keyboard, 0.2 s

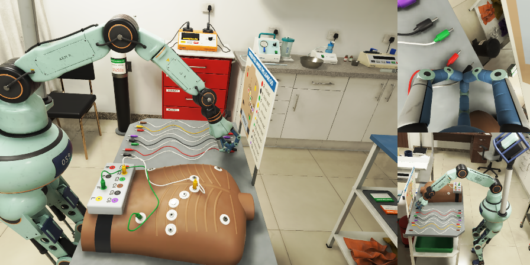R 171 593 899, 50 87 -1, 43 -26 -87, 1, tips 0 -10 132, 6 3 130, -7 6 132. Base. Camera 631, 3 50 86, 100 -6 0

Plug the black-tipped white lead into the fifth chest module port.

> a1 r5 s1 x1
